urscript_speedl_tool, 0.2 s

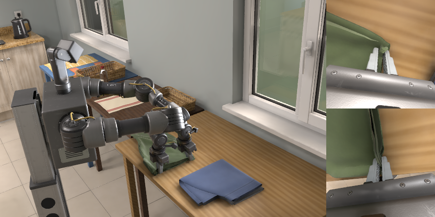R -100 1060 1502, -5 99 9, 54 10 -83, 8. L 60 1059 1603, 13 97 21, 54 10 -83, 13. Base. Camera 1836, -3 43 90, 100 8 0

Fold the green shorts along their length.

speedl(in_tool([-0.003, -0.001, -0.003, -0.01, 0.00, 0.00]), a=5) # right
rq_move(243) # right
speedl(in_tool([0.002, -0.003, 0.001, -0.01, 0.01, 0.00]), a=5) # left
rq_move(240) # left
set_base([0.000, 0.000, 0.00])
